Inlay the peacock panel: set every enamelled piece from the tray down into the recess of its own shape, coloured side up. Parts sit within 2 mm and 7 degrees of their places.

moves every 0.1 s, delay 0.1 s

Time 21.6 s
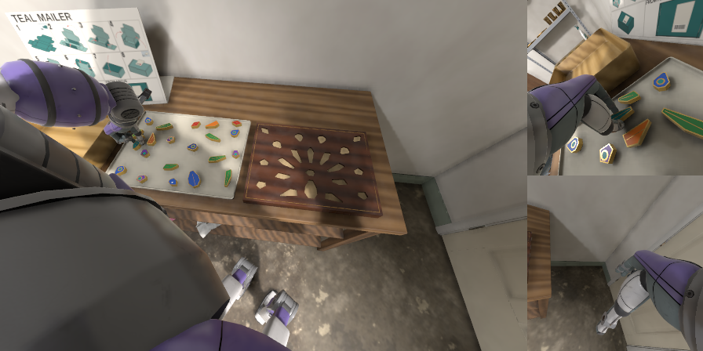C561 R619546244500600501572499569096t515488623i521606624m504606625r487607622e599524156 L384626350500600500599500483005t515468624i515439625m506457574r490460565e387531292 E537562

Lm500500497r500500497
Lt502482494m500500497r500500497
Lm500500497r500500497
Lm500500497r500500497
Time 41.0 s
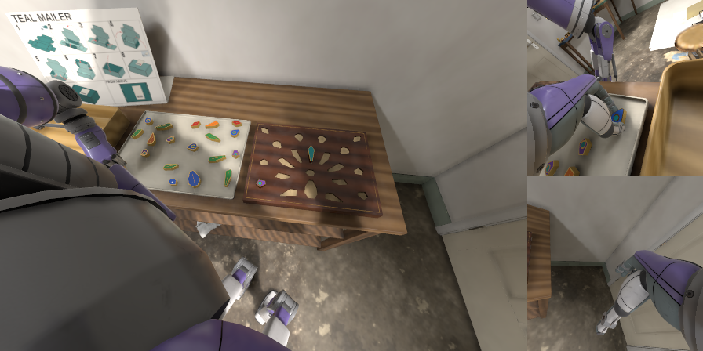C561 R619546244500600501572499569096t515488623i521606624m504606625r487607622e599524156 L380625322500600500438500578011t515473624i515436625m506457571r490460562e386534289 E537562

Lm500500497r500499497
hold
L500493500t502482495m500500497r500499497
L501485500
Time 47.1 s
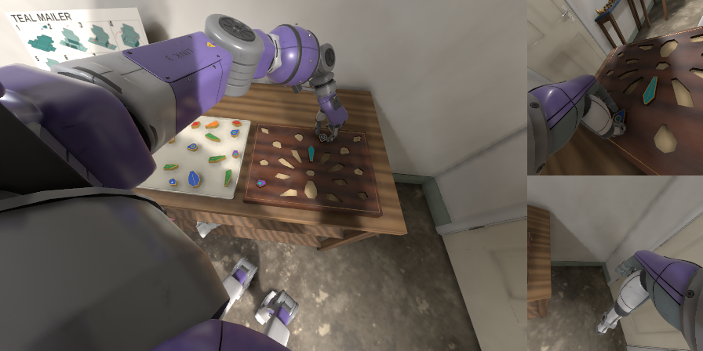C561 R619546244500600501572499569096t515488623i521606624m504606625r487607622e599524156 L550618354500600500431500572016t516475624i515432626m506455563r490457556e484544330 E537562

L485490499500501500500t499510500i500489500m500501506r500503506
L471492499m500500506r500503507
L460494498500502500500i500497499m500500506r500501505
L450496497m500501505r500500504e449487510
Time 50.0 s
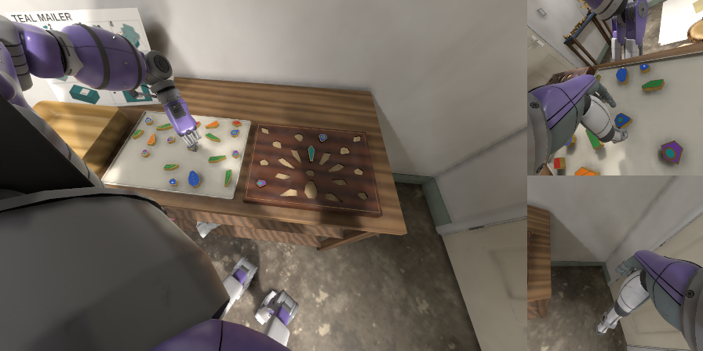C561 R619546244500600501572499569096t515488623i521606624m504606625r487607622e599524156 L435621346500600500442500582031t515485624i515421625m506456574r490460566e402532313 E537562

L500505499t500496500i500504500
L500506500t500496500i500504500
L500506500t500496500i500504500
L500506500t500496500i500504500
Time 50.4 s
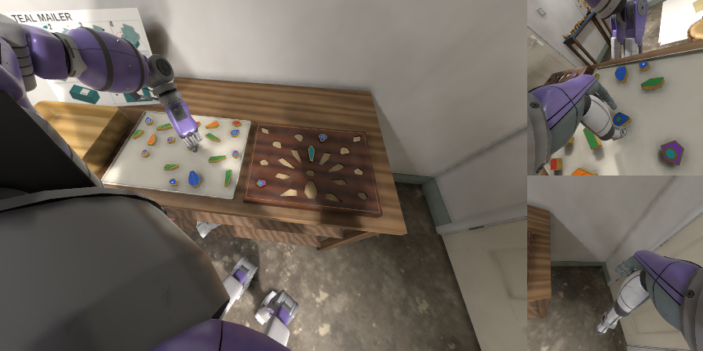C561 R619546244500600501572499569096t515488623i521606624m504606625r487607622e599524156 L435623346500600500443500582022t515479624i515427625m506456574r490460566e402533314 E537562

L500505500t500496500i500504500
L500504500t500496500i500504500
Lt500496500i500504500
L500501500t500496500i500504500
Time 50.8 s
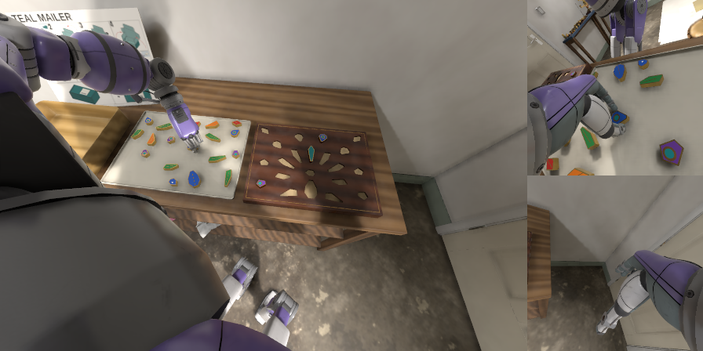C561 R619546244500600501572499569096t515488623i521606624m504606625r487607622e599524156 L435625346500600500443500582015t516474624i515432625m507456574r490460566e403533315 E537562

Lt500496500i500504500
Lt500497499i500502499
Lt500491498i501509498m500500498r500500498
Lt501484495i502515495m500500497r500500497
Lt501483495i502516495m500500497r500500497
Lt501482495i502517495m500500497r500500497
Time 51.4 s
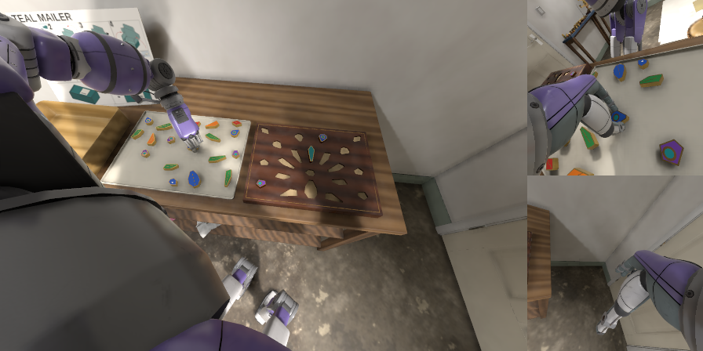C561 R619546244500600501572499569096t515488623i521606624m504606625r487607622e599524156 L435626346500600500442500582012t515472624i515434625m507456573r490460565e403533315 E537562

Lm500500497r500500497
L500494500m500500497r500500497
L500486500m500500497r500499497
L506479500
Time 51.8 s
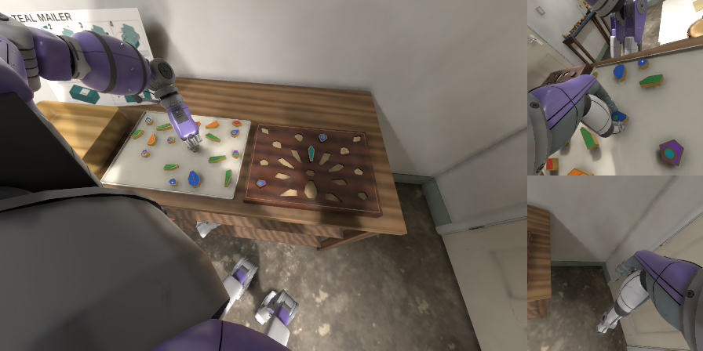C561 R619546244500600500572499569096t515488623i521606624m504606625r487607622e599524156 L435625346500600500442500582011t515471624i515435625m507456569r490460560e403533314 E537562

L514476500500498500500m500500497r500499497
L527478499500497500500
L539483498500495500500m500500497r500499498
L549489497499494500500
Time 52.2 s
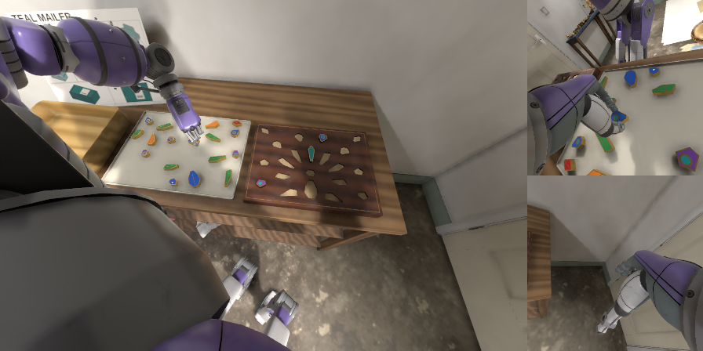C561 R619546244500600501572499569096t515488623i521606624m504606625r487607622e599524156 L441616346500600500441499580011t515471624i515435625m507456565r490458557e401531312 E537562

L556493497499494499500e516500516
L560497497500494499500m500499499r500499500e522498520
L560498498500493500500e525500520
L561499497500493500500e529502521
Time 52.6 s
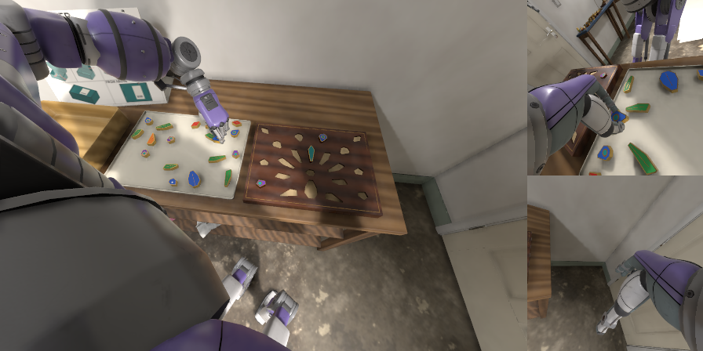C561 R619546244500600500572499569096t515488623i521606624m504606625r487607622e599524156 L464612345500600500434500575011t515471624i515435625m507456563r490457556e407530318 E537562

L560500496500493499500
L560500497500493499500
L560500497500493499500
L560500497501493499500e538501517
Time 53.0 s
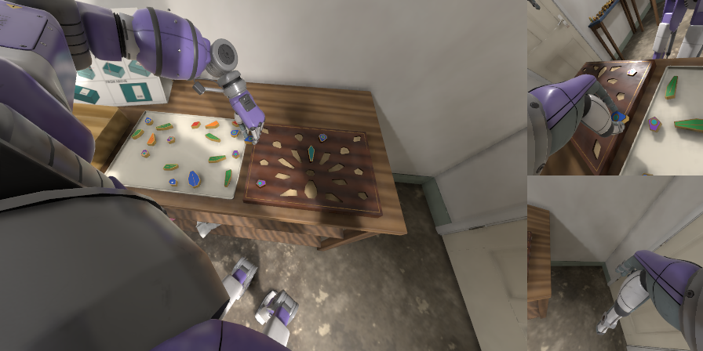C561 R619546244500600500572499569096t515488623i521606624m504606625r487607622e599524156 L487612344499600499427500569011t515471624i515435625m507455563r490457556e420532327 E537562

L560500497501493500500e543500516
L560500497500493500500e544501513
L561500496500493499500e548502511
L561500497500493499500
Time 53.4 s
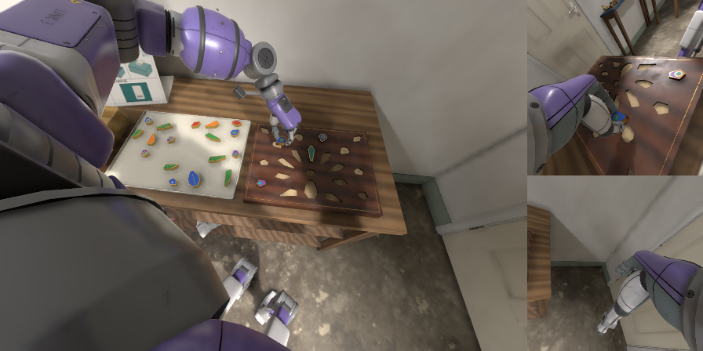C561 R619546244500600501572499569096t515488623i521606624m504606625r487607622e599524156 L516612343499600500420500560011t515471624i515435625m507455563r490457556e438532334 E537562

L561499498501493499500
L559500497501493500500
L559500497501493500500e551502497
L555502497500494499500e549504494
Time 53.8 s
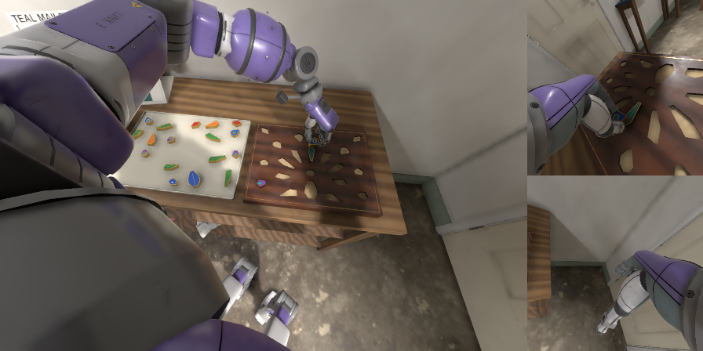C561 R619546244500600500572499569096t515488623i521606624m504606625r487607622e599524156 L542612342499600500414500551011t515471624i515435625m507455563r490457556e460534337 E537562

L549505498500495499500
L538509498500496500500
L528510499501496499500
L516510500
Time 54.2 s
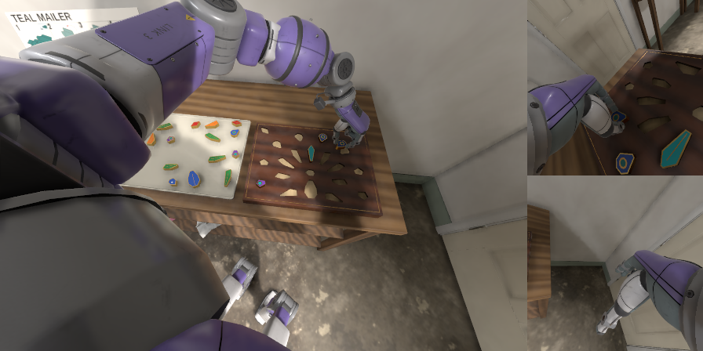C561 R619546244500600500572499569096t515488623i521606624m504606625r487607622e599524156 L563614341499600499411500545011t515471624i515435625m507455563r490457556e479537333 E537562

L507506501
L502503501
L501502500
hold
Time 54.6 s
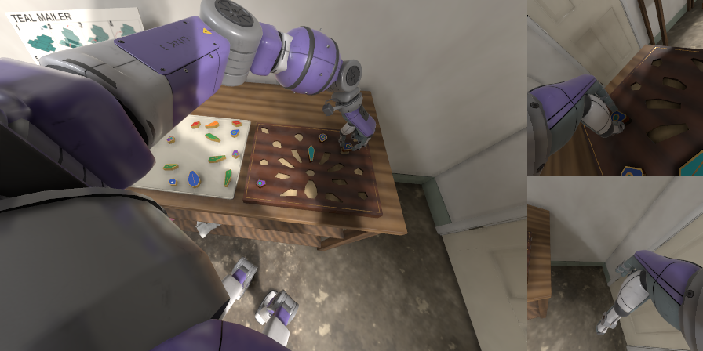C561 R619545244500600500572499569096t515488623i521606624m504606625r487607622e599524156 L567617341500600500409500543011t515471624i515435625m507455563r490457556e483540331 E537562

hold
hold
L499501500
L499502500
L500504500
